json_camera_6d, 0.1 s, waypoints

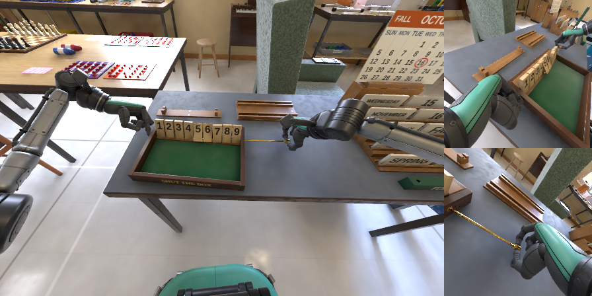R 228 -15 510, -3 63 78, 5 -78 63, 1, tips 19 34 106, 23 56 108, 6 45 63, -11 43 56, -22 42 51. L -247 -50 493, 46 86 21, -63 49 -61, 0, tips 21 -44 80, 18 -48 125, 6 -43 74, -10 -40 66, -22 -39 60. Base. Head -5 33. Camera 387, 3 -63 -77
{"right": {"position": [0.228, -0.015, 0.510], "rotation": [-0.998, -0.059, 0.011, 0.053, -0.778, 0.627], "gripper": 0.001, "thumb": [0.019, 0.034, 0.106], "index": [0.023, 0.056, 0.108], "middle": [0.006, 0.045, 0.063], "ring": [-0.011, 0.043, 0.056], "little": [-0.022, 0.042, 0.051]}, "left": {"position": [-0.247, -0.050, 0.493], "rotation": [0.625, -0.146, -0.767, -0.630, 0.486, -0.606], "gripper": 0.000, "thumb": [0.021, -0.044, 0.080], "index": [0.018, -0.048, 0.125], "middle": [0.006, -0.043, 0.074], "ring": [-0.010, -0.040, 0.066], "little": [-0.022, -0.039, 0.060]}, "base": [0.000, 0.000, 0.000], "head": [-0.086, 0.574]}

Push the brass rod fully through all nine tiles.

{"right": {"position": [0.224, -0.013, 0.510], "rotation": [-0.999, -0.048, -0.002, 0.036, -0.778, 0.627], "gripper": 0.000, "thumb": [0.019, 0.045, 0.101], "index": [0.021, 0.044, 0.101], "middle": [0.006, 0.045, 0.062], "ring": [-0.011, 0.043, 0.056], "little": [-0.021, 0.041, 0.051]}, "left": {"position": [-0.246, -0.049, 0.501], "rotation": [0.628, -0.146, -0.764, -0.626, 0.488, -0.608], "gripper": 0.000, "thumb": [0.021, -0.044, 0.081], "index": [0.017, -0.049, 0.125], "middle": [0.006, -0.043, 0.074], "ring": [-0.010, -0.040, 0.066], "little": [-0.022, -0.039, 0.060]}, "base": [0.000, 0.001, 0.000], "head": [-0.078, 0.571]}
